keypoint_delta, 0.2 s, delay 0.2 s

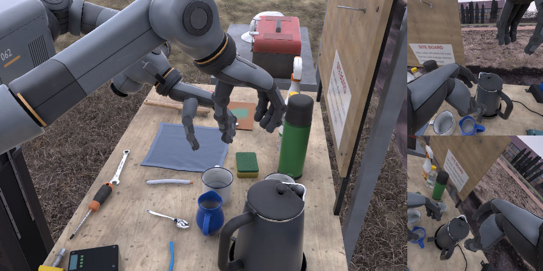R 65 344 551, -1 100 0, 95 1 33, 53, tips 17 12 124, 27 81 125, 6 82 125, -16 82 121. L 12 450 646, 19 81 -55, -96 5 -26, 54, tips 17 -12 124, 27 -82 125, 6 -83 124, -16 -83 121. Camera 761, 0 56 83, 100 1 0

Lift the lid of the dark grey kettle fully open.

R578547526504500487503499513t500499500i500500500m500500500r500500500 L481586454523462456524470479t500501500i500499500m500499500r500500500
